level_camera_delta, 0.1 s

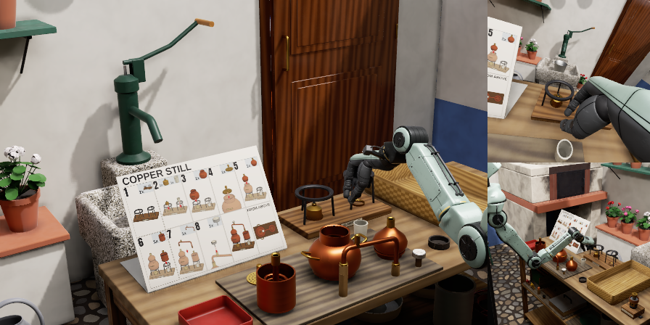R 273 731 1710, -36 93 1, -25 -10 96, 1, tips 20 41 148, 21 71 150, 8 52 90, -13 48 80. Base. Camera 1706, -1 34 94, 100 3 0

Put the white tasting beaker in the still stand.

R526521470496509517501t500499500i500501500m500500500r500500500 B500500500
